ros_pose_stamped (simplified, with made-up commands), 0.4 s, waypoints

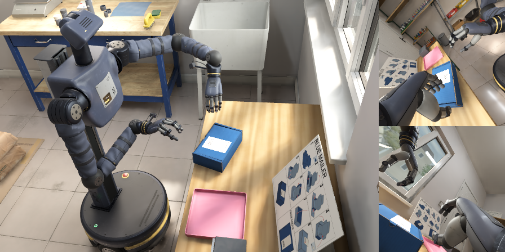R 433 -13 920, 90 -18 -39, 39 -4 92, 49, tips 15 15 124, 23 79 125, 7 79 125, -10 40 66, -22 39 59. L 538 175 953, 2 0 -100, -16 99 0, 46, tips 15 -16 125, 21 -77 125, 4 -78 125, -12 -78 122, -27 -80 109. Base. Camera 927 -1061 1961, -29 70 -65, 95 31 -9
right_pose: {position: {x: 0.4330, y: -0.0133, z: 0.9203}, orientation: {x: 0.636, y: 0.540, z: 0.341, w: 0.432}}
right_gripper: {position: 0.0489}
right_thumb: {thumb_x: 0.0146, thumb_y: 0.0150, thumb_z: 0.1238}
right_index: {index_x: 0.0234, index_y: 0.0788, index_z: 0.1250}
right_middle: {middle_x: 0.0066, middle_y: 0.0791, middle_z: 0.1251}
right_ring: {ring_x: -0.0098, ring_y: 0.0404, ring_z: 0.0658}
right_little: {little_x: -0.0217, little_y: 0.0394, little_z: 0.0594}
left_pose: {position: {x: 0.5383, y: 0.1747, z: 0.9526}, orientation: {x: -0.079, y: 0.997, z: 0.001, w: 0.012}}
left_gripper: {position: 0.0463}
left_thumb: {thumb_x: 0.0147, thumb_y: -0.0161, thumb_z: 0.1246}
left_index: {index_x: 0.0211, index_y: -0.0774, index_z: 0.1254}
left_middle: {middle_x: 0.0037, middle_y: -0.0775, middle_z: 0.1252}
left_ring: {ring_x: -0.0125, ring_y: -0.0781, ring_z: 0.1219}
left_little: {little_x: -0.0274, little_y: -0.0803, little_z: 0.1094}
base: {forward: 0.0000, left: 0.0000, turn_left: 0.000}

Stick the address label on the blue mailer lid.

right_pose: {position: {x: 0.4331, y: -0.0143, z: 0.9193}, orientation: {x: 0.638, y: 0.542, z: 0.339, w: 0.430}}
right_gripper: {position: 0.0491}
right_thumb: {thumb_x: 0.0148, thumb_y: 0.0151, thumb_z: 0.1238}
right_index: {index_x: 0.0234, index_y: 0.0786, index_z: 0.1250}
right_middle: {middle_x: 0.0066, middle_y: 0.0789, middle_z: 0.1250}
right_ring: {ring_x: -0.0096, ring_y: 0.0403, ring_z: 0.0655}
right_little: {little_x: -0.0215, little_y: 0.0394, little_z: 0.0594}
left_pose: {position: {x: 0.5333, y: 0.1836, z: 0.9546}, orientation: {x: -0.078, y: 0.997, z: 0.000, w: 0.007}}
left_gripper: {position: 0.0496}
left_thumb: {thumb_x: 0.0148, thumb_y: -0.0139, thumb_z: 0.1246}
left_index: {index_x: 0.0211, index_y: -0.0792, index_z: 0.1254}
left_middle: {middle_x: 0.0037, middle_y: -0.0790, middle_z: 0.1251}
left_ring: {ring_x: -0.0124, ring_y: -0.0797, ring_z: 0.1220}
left_little: {little_x: -0.0274, little_y: -0.0816, little_z: 0.1094}
base: {forward: 0.0001, left: 0.0000, turn_left: 0.000}
